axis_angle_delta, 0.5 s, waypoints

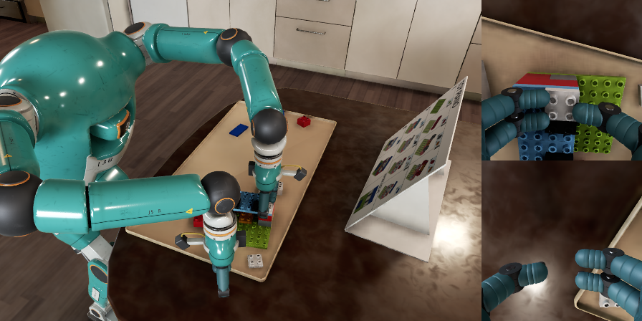R 593 -232 44, 0 -1 -100, -51 86 -1, 24, tips 0 -21 129, 12 20 130, -12 20 131. L 601 -20 59, 0 4 -100, 23 -97 -4, 19, tips 0 18 128, 12 -18 130, -12 -18 129. Base. Camera 832 -648 722, -34 71 -62, 90 43 0

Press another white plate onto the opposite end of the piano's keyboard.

right position: 0.1 0.1 -0.1; rotation: 0.16 0.99 0.00 0.1; gripper: 2.4; thumb: 0.0 0.0 0.0; index: 0.0 0.0 -0.1; middle: 0.0 0.0 0.0
left position: 0.0 0.0 0.2; rotation: 0.67 0.74 -0.06 0.4; gripper: 2.5; thumb: 0.0 0.3 0.0; index: 0.0 -0.3 0.0; middle: 0.0 -0.3 0.0
base: 0.0 0.0 0.0
